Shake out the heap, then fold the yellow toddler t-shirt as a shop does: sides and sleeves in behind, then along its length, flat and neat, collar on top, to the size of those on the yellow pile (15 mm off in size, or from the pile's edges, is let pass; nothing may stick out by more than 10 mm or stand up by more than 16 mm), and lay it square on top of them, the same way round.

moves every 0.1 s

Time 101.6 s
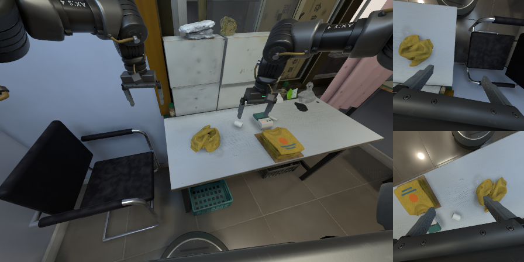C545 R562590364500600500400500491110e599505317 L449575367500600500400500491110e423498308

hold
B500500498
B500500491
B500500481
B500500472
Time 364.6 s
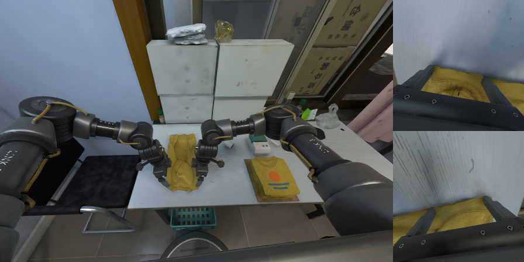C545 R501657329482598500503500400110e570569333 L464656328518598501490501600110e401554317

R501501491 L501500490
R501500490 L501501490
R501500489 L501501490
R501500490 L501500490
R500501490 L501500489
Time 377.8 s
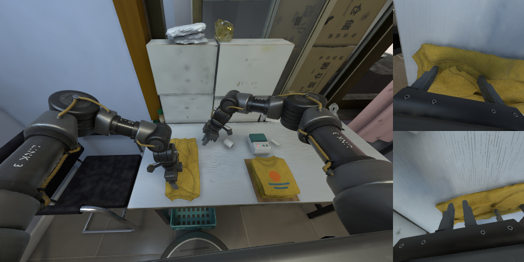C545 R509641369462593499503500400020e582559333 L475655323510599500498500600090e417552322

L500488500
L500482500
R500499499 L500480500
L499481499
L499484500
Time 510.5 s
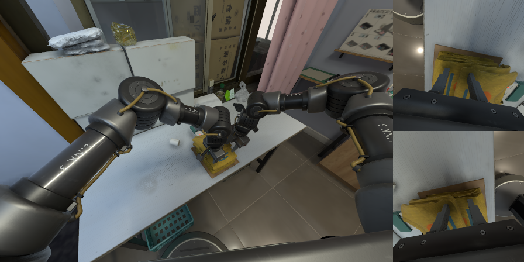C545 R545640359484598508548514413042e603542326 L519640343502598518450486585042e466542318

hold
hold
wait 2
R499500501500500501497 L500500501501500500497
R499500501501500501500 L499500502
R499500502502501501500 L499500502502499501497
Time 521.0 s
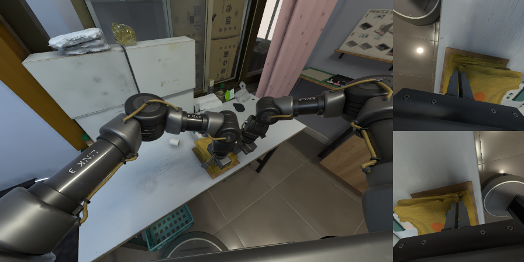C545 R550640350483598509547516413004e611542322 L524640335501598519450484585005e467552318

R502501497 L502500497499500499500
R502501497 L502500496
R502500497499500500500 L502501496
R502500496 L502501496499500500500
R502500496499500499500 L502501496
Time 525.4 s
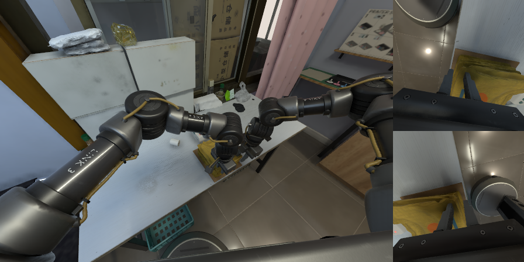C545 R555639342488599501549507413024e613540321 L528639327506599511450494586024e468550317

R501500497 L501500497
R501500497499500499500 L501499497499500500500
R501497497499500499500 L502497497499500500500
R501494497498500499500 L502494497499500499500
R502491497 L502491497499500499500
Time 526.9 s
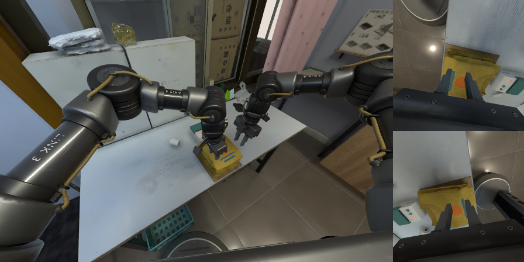C545 R552621353487599492549500413030e606529323 L520621335513599508451500587030e453535320

hold
hold
R501500499
hold
R499500502499500500503 L498499502499500500503
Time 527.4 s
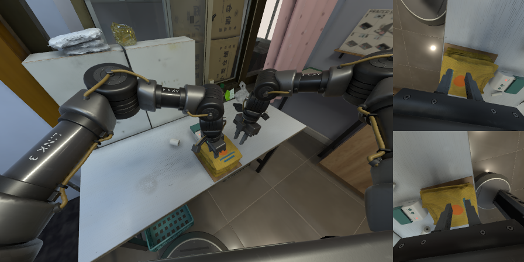C545 R551621354487599493549500413030e605529323 L519621336514599508451500587030e452535321

R497499507 L495499506
R495499513499500499507e485496506 L491499512499500499506
R493499519 L488499516
R491498523500499499503 L486498519499500499504
R490498525499499499500 L484498521499500499500
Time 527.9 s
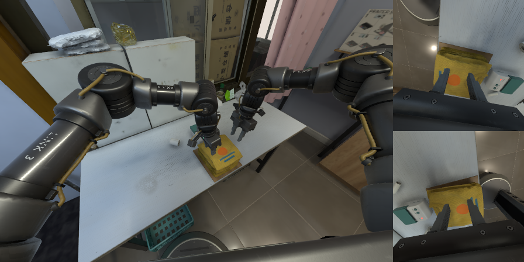C545 R549620361488599491550498413040e598528326 L515620342515599506451502587040e449535321

R490498526499500499503 L484498523499500499503
R490498527499500499500 L484498523499500498500
R490498526499500499504 L484498523500500498503
R490498525 L484498521500500499500
R492499521500500498503 L487499518499501499504
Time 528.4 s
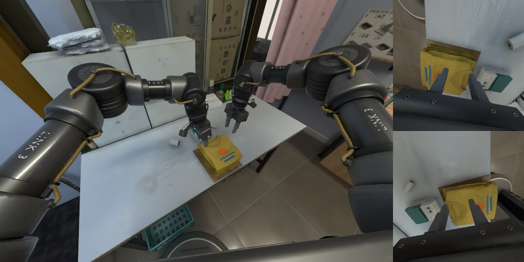C545 R544619374489599489550496413047e582529331 L507619353517598505451504587046e443535322

R494499516 L490499514
R496499510 L494499509
R498500505500500500500 L497499504
R500500501
hold
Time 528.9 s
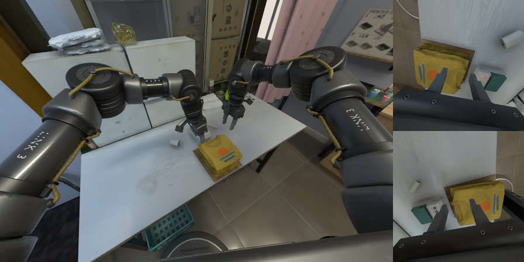C545 R542619379491599488550495414050e575531333 L504619358518598504452505587050e442536322

hold
L502503497501504502500
L503506495501508504500
L506509492502512505500
L507511491502514506503e518497497
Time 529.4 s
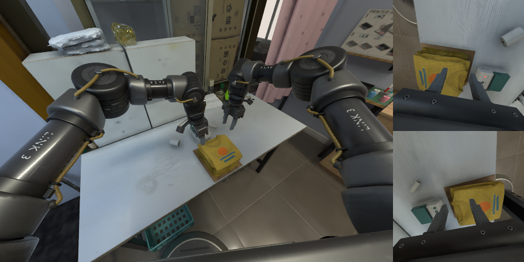C545 R542619379491599489550495413050e575531333 L505621356514599504460502592050e445536322

L508513489503515507500
L508514489503516507500
L508514489503516507500
L507515491503515507500
L507515492502514506500
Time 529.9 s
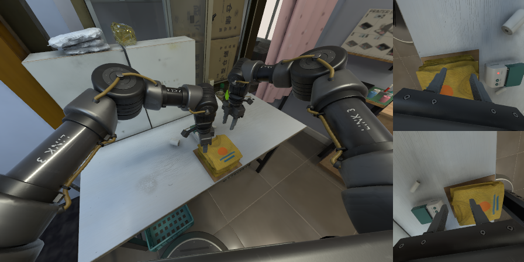C545 R542619379491599489550495414050e575530333 L509628351503600506486494599053e456536320

L505515494502511505503
L503515497501507503500
L501515498501502501500
L500515500
L499513500
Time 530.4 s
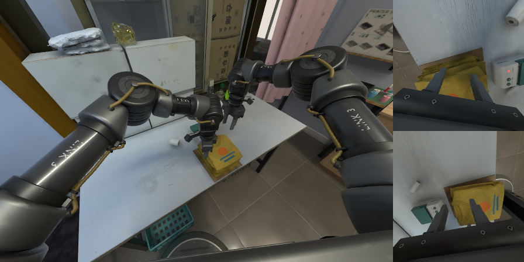C545 R542619379491599489550495414050e575530333 L511636349500600508497492600056e461540319

L500510500500499500500
L501508500500498500500
L501506500500498500500
L500505500500498500497
L500504500
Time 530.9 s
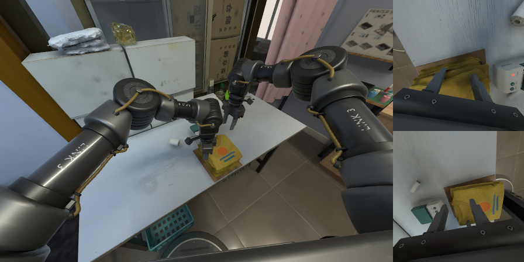C545 R542619379491599489550495414050e575530333 L511640349499600508494492600056e462543319

L500504500
hold
hold
hold
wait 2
L499501500499499500503
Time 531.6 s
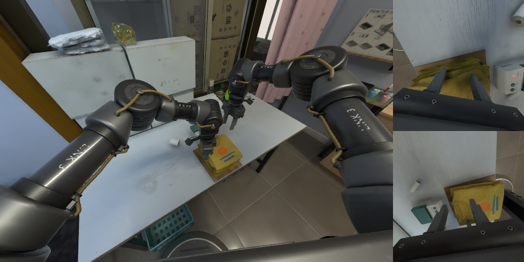C545 R542619379491599489550495413050e575530333 L511640350499600509494491599053e462544319

L499501500499498500504
L499501500499497500500
L499501501500497500500
L498501501500496500500
L498501502499496500503
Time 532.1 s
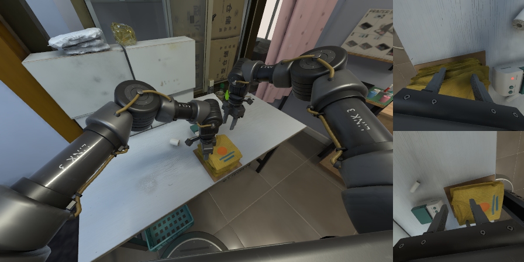C545 R542619379491599489550495414050e575530333 L510640350499600508488492599060e462545319

L498501501499497500500
L499501501499498500500
hold
L499501501500499500500
hold
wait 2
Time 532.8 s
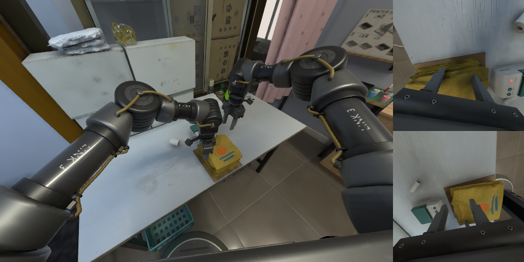C545 R542619379491599489550495413050e575530333 L510640350499600507486493599060e462545319

L499501501500499500503
L499501501500498500504
L498501501499497500500
L498501501499496500500
L498501502499496500500
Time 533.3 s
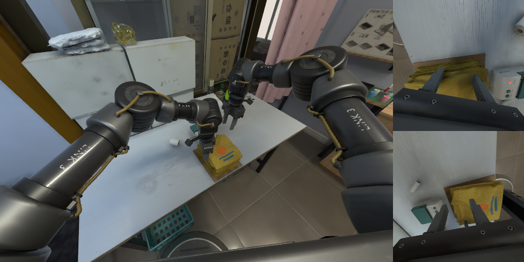C545 R542619379491599489550495414050e575530333 L510641350499600507482493598064e461545319

L498501502500496500504
L497501501500496500500
L497501501500496500500
L498501501499497500500
L498501501499497500500
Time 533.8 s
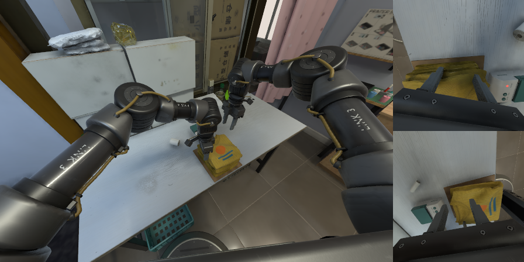C545 R542619379491599489550495413050e575530333 L509641351499600506476494597068e461546320

hold
L499500500500499500503
L499500500500500500503
hold
L500501500500500501497
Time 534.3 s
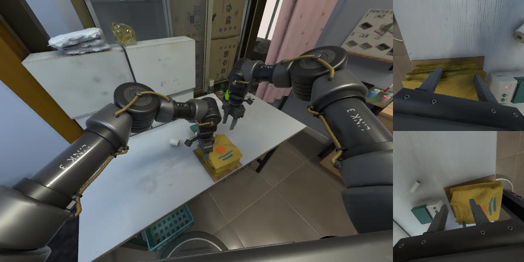C545 R542619379491599489550495414050e575530333 L509641351499600506475494597071e461546320

hold
L500501500500500500500
hold
hold
hold
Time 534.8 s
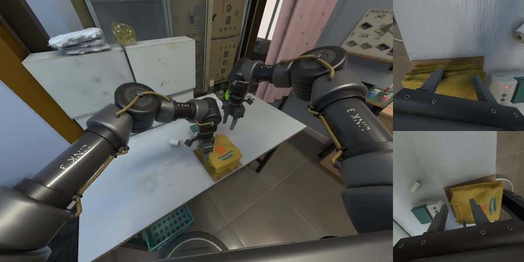C545 R542619379491599489550495414050e575530333 L509641351499600506475494597068e461546319

R504502500501500500504 L500496500
R508505499502500500507 L500491500e501491499
R513509498503500500500 L500486500500500500503e500486499
R515510497503500500503 L500484500
R515511497503501500500 L500485499
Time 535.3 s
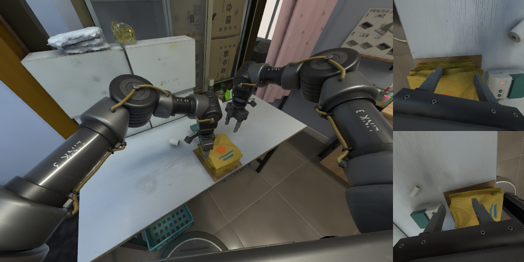C545 R547622378491599492550498413060e581531332 L509634351499600506475493597071e461541319

R513510498503501500500 L500487500
R510511497e511503499 L498494498499498499500
R507510497501500499504e505502500 L496498497499495498497
R504510498e503503500 L494501496500493497500
R504510498500500500500 L493502494500492496500
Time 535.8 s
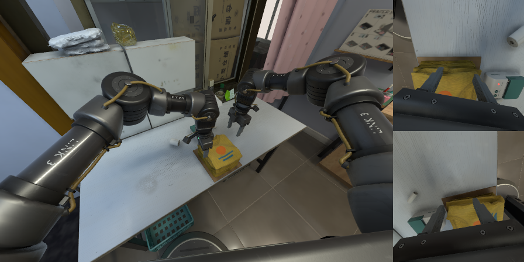C545 R552628377491600495549500413064e587533331 L507633350501600506468495595068e457540320

R504509498 L492502493499492496500
R503509497500500500504 L492502493499491496500
R503510497 L492502493499491496500
R502510498 L492502494499492496500
R502510499 L493503495499493496497
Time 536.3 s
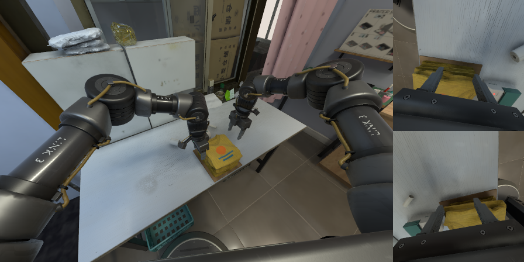C545 R553633376491599495549500413068e588536331 L503634347507600505455499589068e447542322

R502511499 L496504496500494497497
R502513499 L498507497
R500516499500500500503 L500511499
R500518500 L500516500
R499519500 L500518501
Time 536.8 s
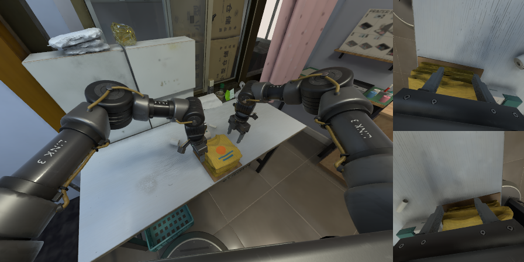C545 R553640376491599495549500413071e588541332 L503640346509599505451500587065e443546323

R499516500 L501517501
R499512499 L501513500
R500506500 L501508499
hold
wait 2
R499500499
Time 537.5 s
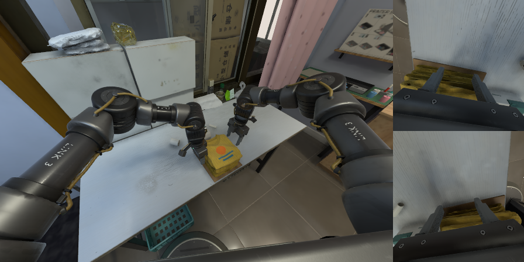C545 R553645376491599495549500413071e587545332 L503644346509599505451500587065e445550323

R498500499
R497499498 L500499501
R496499498 L501499501
R496499497
R495500497 L502499500
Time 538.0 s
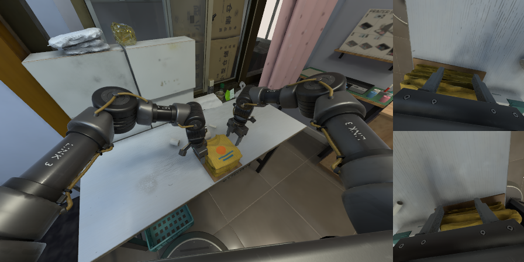C545 R552644375491599495549500413071e587545332 L503644346509599505451500587065e445550323

R495499497
R494499497 L502499501
R495499497
R495500497 L501500501
R496500497 L501500501
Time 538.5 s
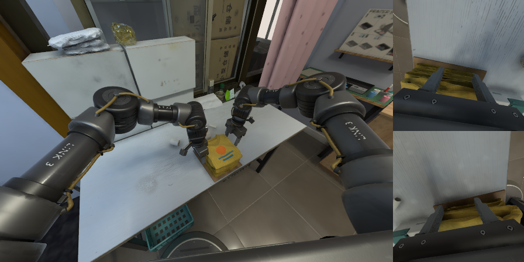C545 R549644374491599495549500413071e587545332 L504644347509599505451500587065e446550323

R496499497
R497499498 L501499500
R497499499500500500497
R498500499
hold
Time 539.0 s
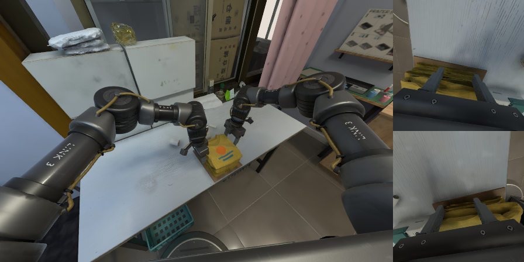C545 R548644373491599495549500413068e586545332 L505644347509599505451500587065e446550323

hold
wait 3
R500499500500500500503 L500499500
R500498500 L500498500
R499496500 L500497500
R499495499 L500497500
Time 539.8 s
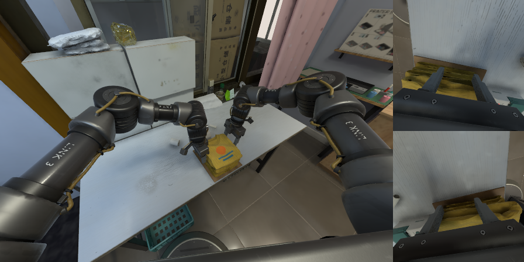C545 R548643373491599495549500413071e586544332 L505643347509599505451500587065e446549323

R499495499500500500497 L500497500
R499496499 L501496500
R499496499
R499497499 L501498501
R499498499
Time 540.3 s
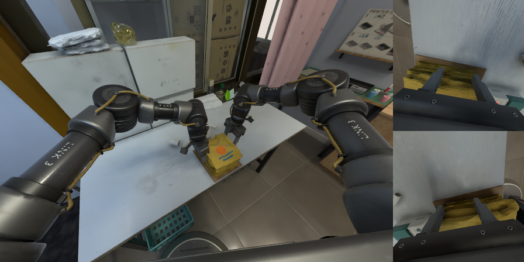C545 R547641373491599495549500413068e587543332 L505642347509599505451500587065e446549323

R498499499 L501499500
R497499499500500500503 L501499500
R497500499
R497500498 L501500501
R497500498500500500497
